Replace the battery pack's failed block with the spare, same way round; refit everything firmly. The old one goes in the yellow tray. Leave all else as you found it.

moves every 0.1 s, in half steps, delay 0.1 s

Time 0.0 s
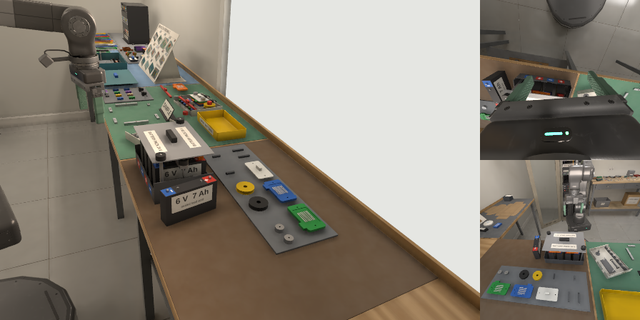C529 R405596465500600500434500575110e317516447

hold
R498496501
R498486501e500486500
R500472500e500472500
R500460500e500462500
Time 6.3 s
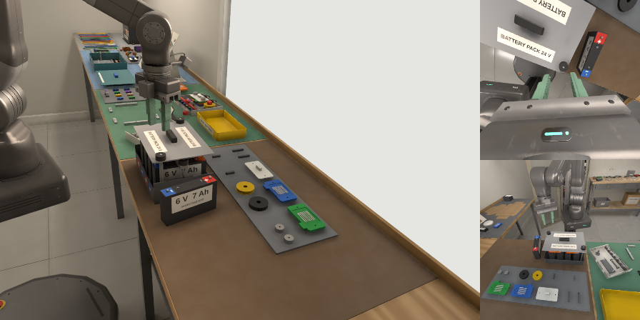C529 R455594447500600500576500435040e379482454

R502552489500578500500
R501534496500548500500
R497510499500518500500
hold
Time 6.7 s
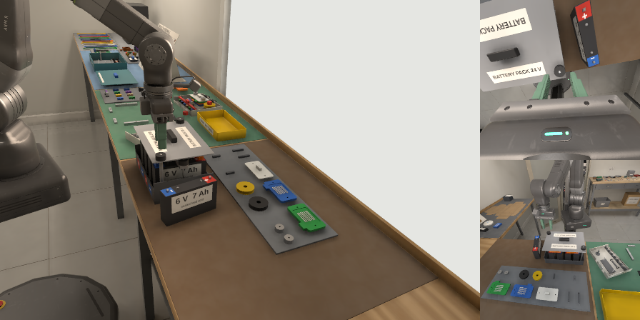C529 R456604444500600500533500406040e387485454

hold
hold
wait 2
R496498501
hold
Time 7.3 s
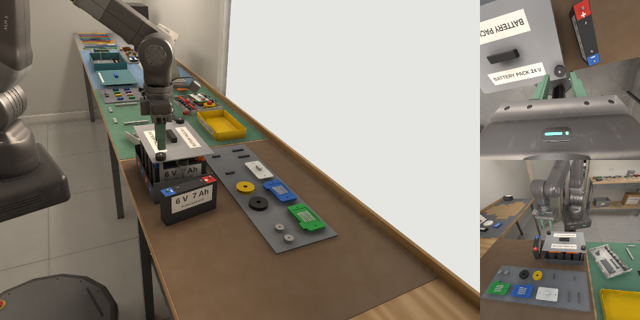C529 R455604444500600500532500405040e386485454

hold
hold
R496526501
R496552501
R498550501
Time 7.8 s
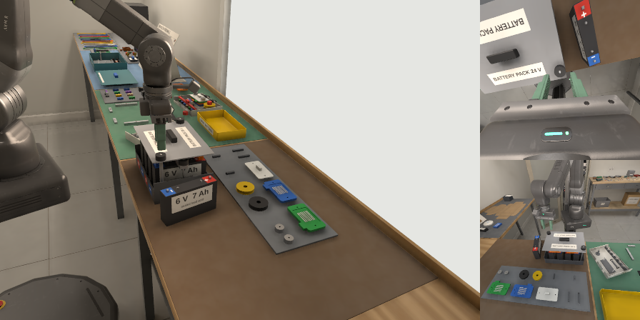C529 R455606445500600500532500405040e388485454

R498532501499500498460
R496514501
R496504501
hold
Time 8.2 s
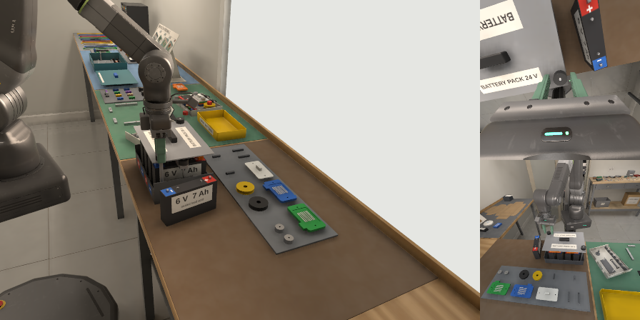C529 R455614445500600500532500405040e393487455

hold
hold
R499498503500492500500
R499498503500450500500
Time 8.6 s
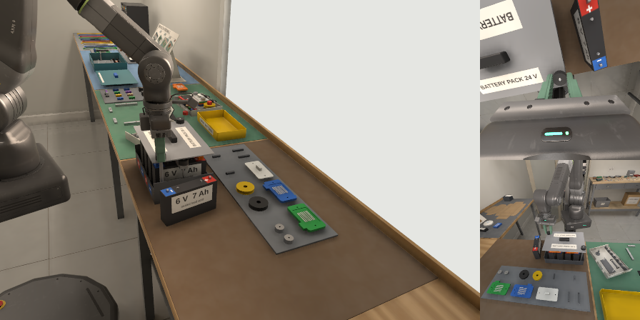C529 R455614444500600500532500405026e393487455

R499496503500404500500
R499494503500382500500
R499494503500378500500
R499494503498378501500
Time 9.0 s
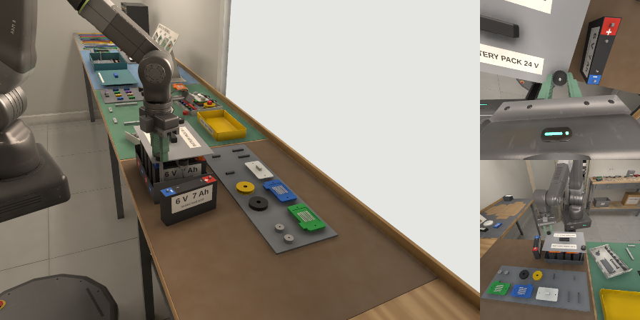C529 R455614444500600500578500437026e393487455

R497494503498376501500
R497494503500376500500
R497494503500378500500
R497494503500378500500
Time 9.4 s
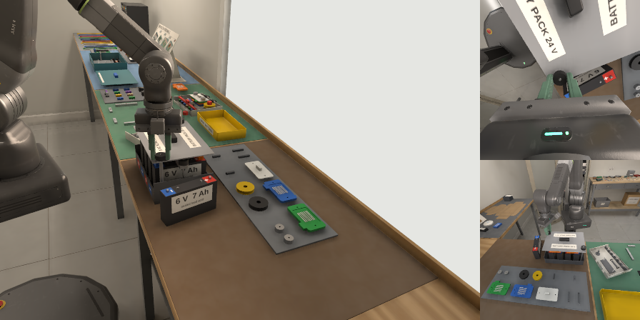C529 R455614444500600500598500522026e393487455

R495494504500376500500
R495494504500376500500
R494494502498378501500
R494494502498378501500
